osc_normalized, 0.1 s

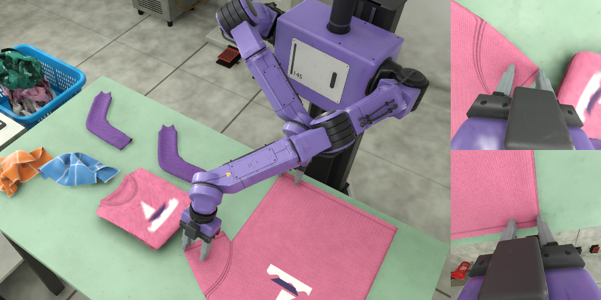R 351 100 816, 3 1 -100, 16 -99 0, 44. L 718 66 818, 32 5 -95, 17 -99 0, 47. Base. Camera 1040 483 1835, -47 -45 -76, -68 73 0

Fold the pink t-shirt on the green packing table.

[-0.001, -0.003, -0.009, 0.000, 0.000, 0.000, 0.06, 0.003, -0.001, -0.003, 0.000, 0.000, 0.000, 0.07, 0.000, 0.000, 0.000]
